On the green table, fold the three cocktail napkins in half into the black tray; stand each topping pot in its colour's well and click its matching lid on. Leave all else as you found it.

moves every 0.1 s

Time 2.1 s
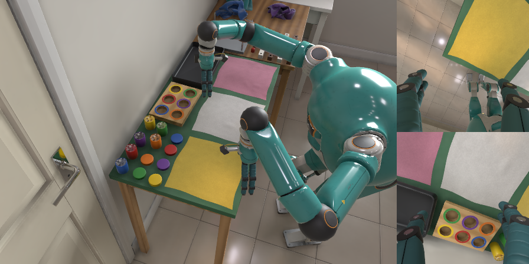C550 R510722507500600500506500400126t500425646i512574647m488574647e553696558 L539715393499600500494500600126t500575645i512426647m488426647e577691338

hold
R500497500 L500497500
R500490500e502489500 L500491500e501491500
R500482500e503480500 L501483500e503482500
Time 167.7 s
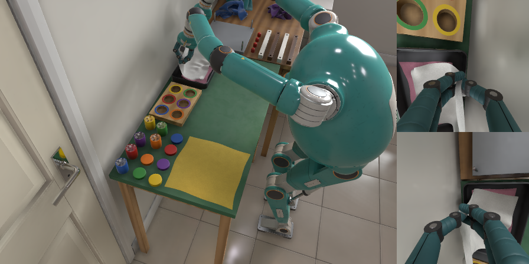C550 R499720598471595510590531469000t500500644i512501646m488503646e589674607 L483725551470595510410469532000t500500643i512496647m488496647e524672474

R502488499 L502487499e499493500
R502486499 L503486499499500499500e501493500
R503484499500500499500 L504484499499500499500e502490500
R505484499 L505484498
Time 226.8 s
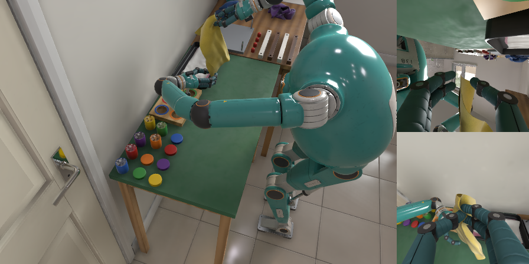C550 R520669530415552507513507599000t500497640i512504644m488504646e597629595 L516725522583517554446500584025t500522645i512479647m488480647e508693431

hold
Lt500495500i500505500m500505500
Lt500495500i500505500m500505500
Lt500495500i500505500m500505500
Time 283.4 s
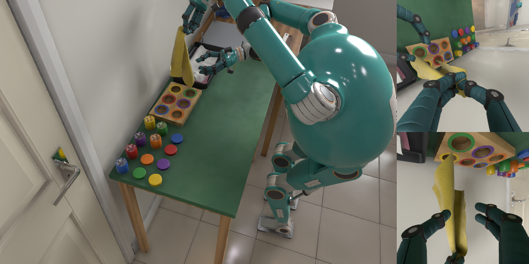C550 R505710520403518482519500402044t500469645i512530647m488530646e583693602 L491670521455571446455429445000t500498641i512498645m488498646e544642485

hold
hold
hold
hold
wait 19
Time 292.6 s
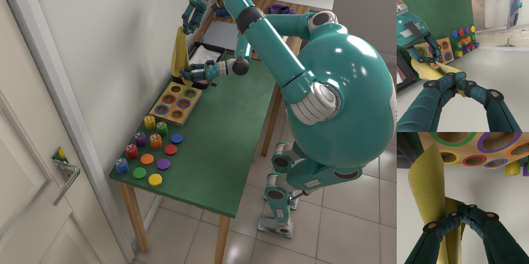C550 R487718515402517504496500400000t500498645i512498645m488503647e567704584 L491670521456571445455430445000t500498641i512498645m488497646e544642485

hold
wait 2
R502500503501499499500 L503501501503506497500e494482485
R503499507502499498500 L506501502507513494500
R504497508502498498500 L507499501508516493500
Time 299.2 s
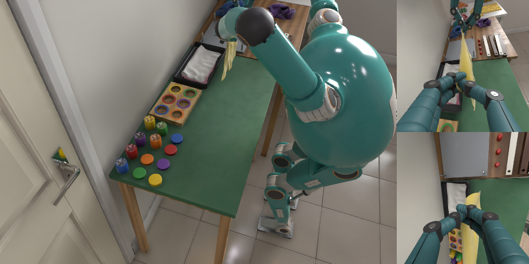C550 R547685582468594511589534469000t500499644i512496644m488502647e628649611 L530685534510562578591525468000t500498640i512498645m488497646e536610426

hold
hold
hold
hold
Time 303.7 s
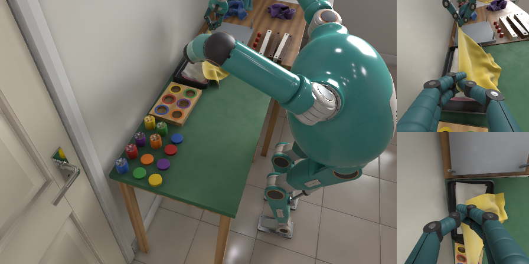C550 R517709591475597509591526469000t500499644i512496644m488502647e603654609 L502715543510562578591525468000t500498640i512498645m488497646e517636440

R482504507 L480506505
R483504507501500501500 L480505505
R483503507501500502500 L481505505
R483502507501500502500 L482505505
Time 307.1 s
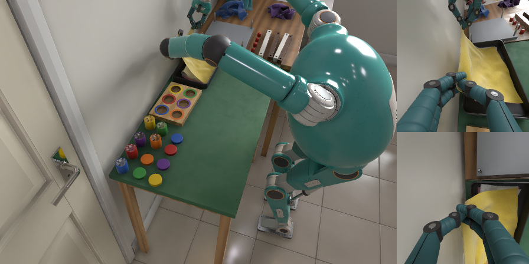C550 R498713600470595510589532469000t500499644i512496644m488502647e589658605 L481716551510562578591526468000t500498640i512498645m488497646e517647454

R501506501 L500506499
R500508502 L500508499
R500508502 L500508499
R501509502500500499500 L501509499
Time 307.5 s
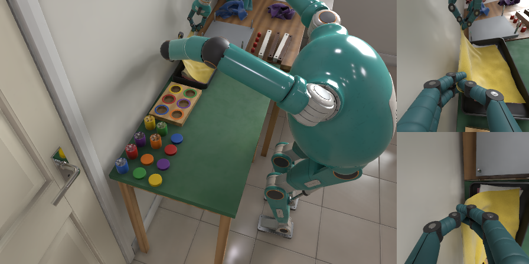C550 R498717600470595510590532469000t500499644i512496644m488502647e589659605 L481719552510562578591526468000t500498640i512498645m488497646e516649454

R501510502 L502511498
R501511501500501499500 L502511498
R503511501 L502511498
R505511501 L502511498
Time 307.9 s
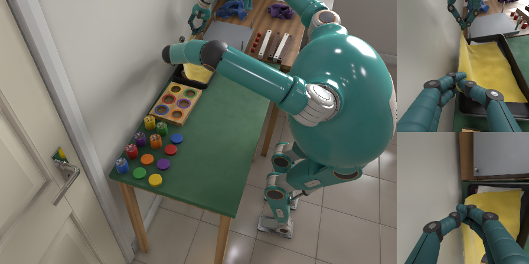C550 R499722600471595510590531468000t500499644i512496644m488502647e589661605 L483724551510562578591526468000t500498640i512498645m488497646e515652454

R507511500 L504511498499500499500
R509512499 L505511497499500498500
R510512499 L507511497499500498500
R510511499 L508511496499500498500
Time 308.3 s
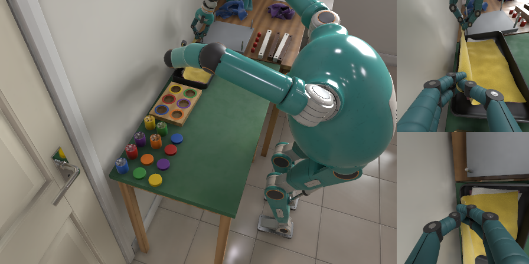C550 R502727599471595510590531469000t500499644i512496644m488502647e592662607 L485729551512562578592523468000t500498640i512498645m488497646e514654453

R510511498500500499500 L509511496499500497500
R510511498 L509511495498500497500
R511511498500500499500 L509510495498500497500
R512510498500500498500 L510509496499500497500
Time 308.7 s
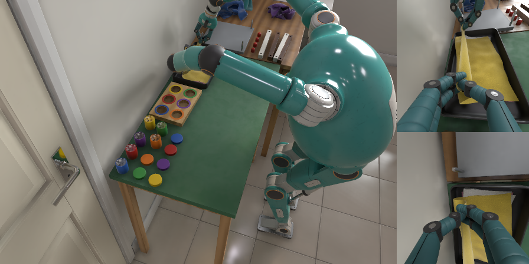C550 R507732597472596510590530469000t500499644i512496644m488502647e594664608 L490734549514563576593519467000t500498640i512498645m488497646e514655453

R512510498 L510509495499500497500
R511509498499500499500 L510508495499500497500
R511509498499500499500 L511508495499500497500
R511508498e505498502 L510507495498500498500
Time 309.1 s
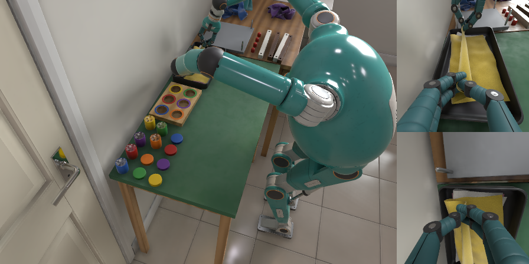C550 R511736596474596509591528469000t500499644i512496644m488502647e597664609 L494737548517563576593514467000t500498640i512498645m488497646e513656451

R511508498500500499500 L510507495498500498500
R511507498 L510506495499500497500
R511508498500501499500 L510507495499500497500
R510506499500501499500 L508504496499500498500
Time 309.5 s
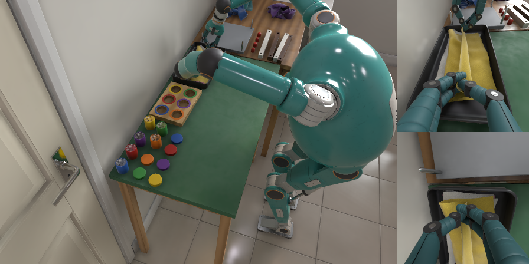C550 R516739594475596509591527468000t500499644i512496644m488502647e599664610 L499740546519563575594511467000t500498640i512498645m488497646e513657450

R509505499500500499500 L508504495499500498500
R509505499 L508503496499500498500
R508505499 L507503496499500498500
R507504500 L506502496499500498500
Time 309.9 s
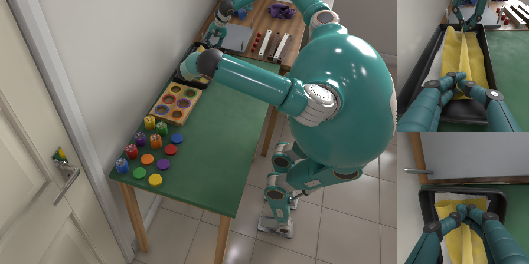C550 R519742593475596509591527469000t500499644i512496644m488502647e602664611 L502741545520564574594508467000t500498640i512498645m488497646e512657449

R506503500500500499500 L505502497
R504502501 L503501498
hold
hold
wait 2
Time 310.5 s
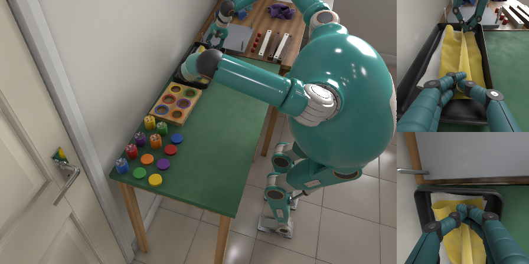C550 R521742593476597508591526469000t500499644i512496644m488502647e602665611 L504742545521564574594507467000t500498640i512498645m488497646e512657449

R499497502 L498497499500500502500
R497494502501501501500 L497494499501500505500
R495492503501501502500 L496491499502500507500
R494492503501500502500 L496490500503500508500
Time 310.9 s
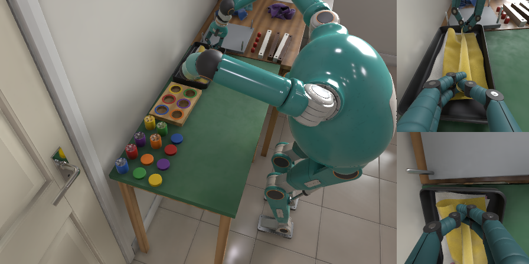C550 R519740593474596509591528468000t500499644i512496644m488502647e602664611 L502739545516563576593515468000t500498640i512498645m488497646e512655447

R493491504501500502500 L494490501503501509500
R493490504501500503500 L494490500503501510500
R492489504501500503500 L493489501503500511500
R491489504502501503500 L493488501504500511500
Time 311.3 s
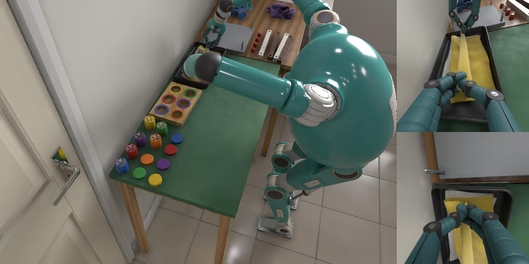C550 R516736594470595510590532469000t500499644i512496644m488502647e602663611 L500735546507561579590531468000t500498641i512499645m488497646e511655443

R490489504502501503500 L491488501504500512500
R490488504501500503500 L490489501504500513500
R490488505501500503500 L490489502505500513500
R489488506501500503500 L489489503505500513500
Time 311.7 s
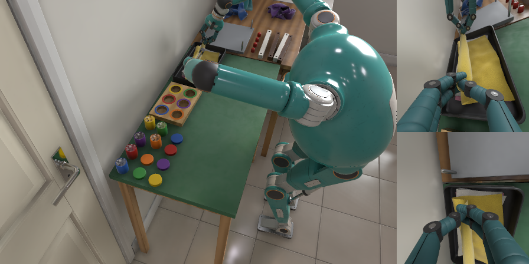C550 R511731596466593512588536469000t500499644i512496644m488502647e601662611 L496730547497556583583548471000t500498641i512499645m488497646e509658437

R489489505501500502500 L488488503505499514500
R489489505501500502500 L488488503504499514500
R488489505502500503500 L487490502504500513500
R488489506502500503500e495494497 L487491503505500513500
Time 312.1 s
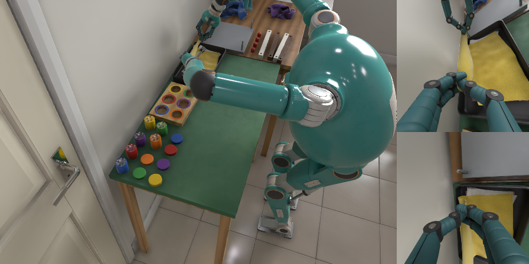C550 R506726598462592513587540470000t500499644i512496644m488502647e600662610 L491726549486549586572565475000t500498641i512499645m488497646e507663433

R488490505501501503500 L486494503505499513500
R489491505501501502500 L486496503504499512500
R489493505501500502500 L486498503504500511500
R489493505501500503500 L486498503504500511500
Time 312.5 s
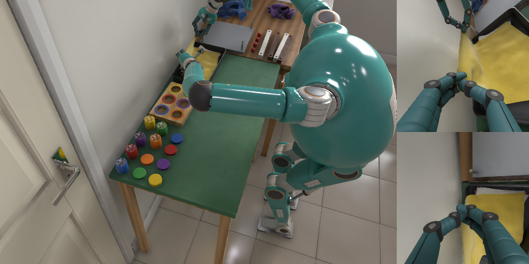C550 R501723599459590514585543470000t500499644i512496644m488502647e597661609 L486724551479540589560577479000t500498641i512499645m488497646e506672430

R490494504501500503500 L487499503504499510500
R491495504501500502500 L487499503503499509500
R492496504501500502500 L489500502502500508500
R494496503501500502500 L490500501502500507500
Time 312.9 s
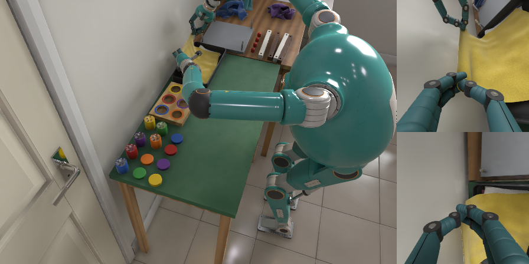C550 R498721601456589515584546471000t500499644i512496644m488502647e595661608 L481724552474534590550585482000t500498641i512499645m488497646e506679429

R497498503
L497499500
R500499502
R500499501
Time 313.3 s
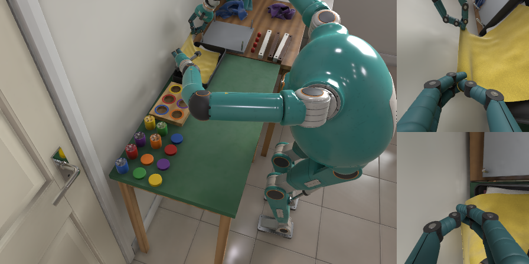C550 R497721601456588515584547471000t500499644i512496644m488502647e595661608 L480724553474533591548586483000t500498641i512499645m488497646e506681429

hold
hold
R502502501 L501502498
R504505500 L503504497
R506507499501501501500 L504504497
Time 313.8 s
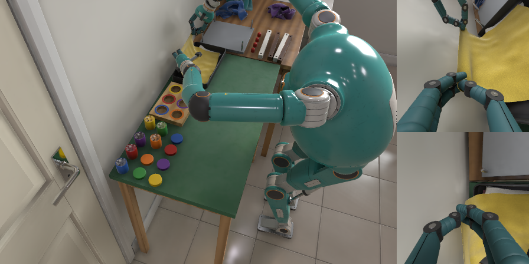C550 R498722601456588515584547471000t500499644i512496644m488502647e596661608 L481725552474533591548586483000t500498641i512499645m488497646e506682429

R507507499 L505504497
R508507499500500501500 L506505496
R509506498 L507504496e500504495
R511506498 L508504496e500503495
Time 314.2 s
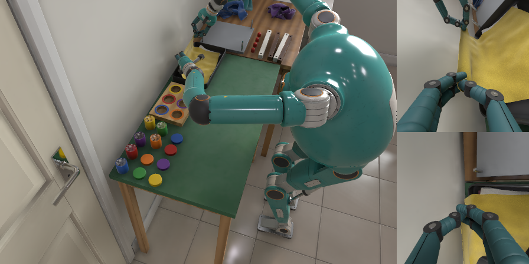C550 R501725599455588516583548471000t500499644i512496644m488502647e598662609 L484727551474533591548586483000t500498641i512499645m488497646e506684428

R513506498 L509503495e500502495
R514506497 L511502495e500502494
R514507496 L511502495501499501500e500503494
R513507497 L511503494
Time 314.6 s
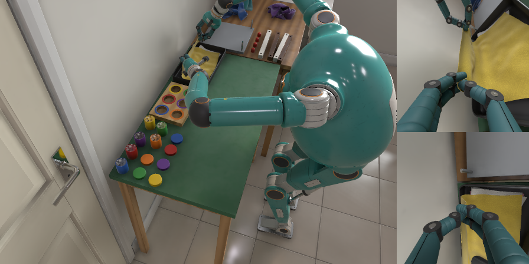C550 R506728598455588516583548471000t500499644i512496644m488502647e603662611 L489728550473532591548586484000t500498641i512499645m488497646e506686426

R513507497500500501500 L512503494
R513509497 L512502495500500500500
R513510497 L512503495
R512510497501500501500 L511503495499500500500
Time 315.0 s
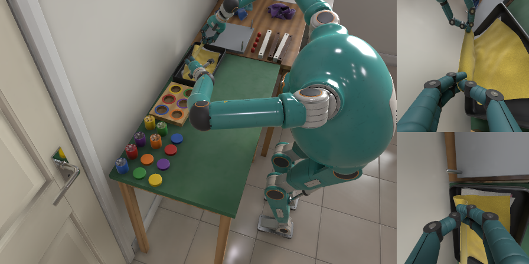C550 R512732596454587516582549472000t500499644i512496644m488502647e607663612 L495730547473532591548586484000t500498641i512499645m488497646e506688424

R512509497 L511503495499500499500
R512509497 L510503495
R511509497 L510504495
R510508497 L509503496500500500500
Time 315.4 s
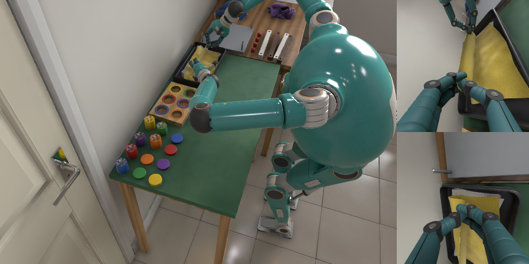C550 R516736594453587516582550472000t500499644i512496644m488502647e610663613 L499732546474533590549585483000t500498641i512499645m488497646e507689422

R510508498 L509503496
R509508498 L507503496500500499500
R508507498 L507503497
R507506498 L506502497
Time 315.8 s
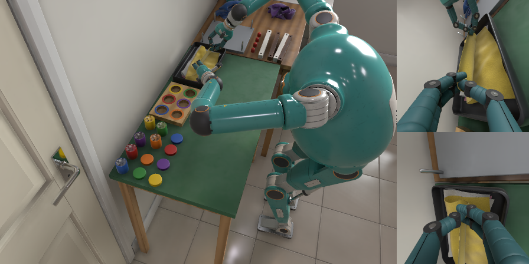C550 R520739592453587516582550472000t500499644i512496644m488502647e611664613 L503733544474534591550585482000t500498641i512499645m488497646e507690421

R506505499 L505502498
L503501498
L501500499
hold
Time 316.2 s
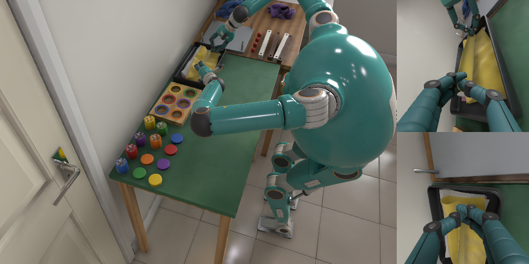C550 R522740592453587516582550472000t500499644i512496644m488502647e612664613 L505734544474534591550585483000t500498641i512499645m488497646e507691421

hold
hold
R497497502 L495497501e499492502
R493493504 L491493502e498488503
R490491505500501499500 L488491504e499491503
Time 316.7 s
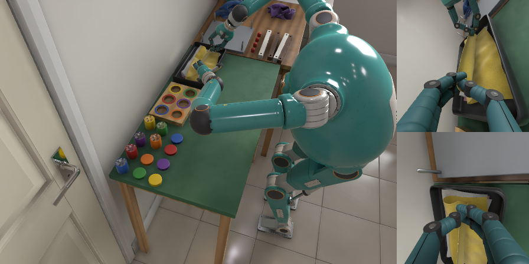C550 R520739592453587516582550472000t500499644i512496644m488502647e611664613 L503733544474534591550585483000t500498641i512499645m488497646e507689422

R488490505 L486491504e499492503
R486488505 L483489505500499501500e499490504
R485487506500500499500 L481490505e499490504
R484486507 L480491506500500502500e499491505
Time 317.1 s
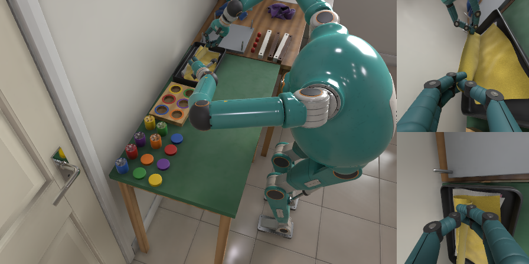C550 R515734594454587516583549471000t500499644i512496644m488502647e608663612 L496729547474534590550585483000t500498641i512499645m488497646e506685423

R484486506 L479492506e499493505
R484487506500500499500 L479494506e499495506
R485487506e490495496 L479493506501500501500e500495506
R486488506 L480495506
